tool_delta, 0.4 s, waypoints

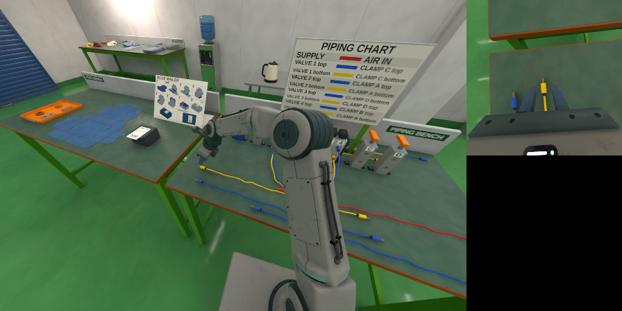R -150 540 546, -40 90 16, 38 0 93, 32. Base. Camera 607, 0 68 73, 100 0 0

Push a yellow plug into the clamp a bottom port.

R479498540500500500500 B500500500
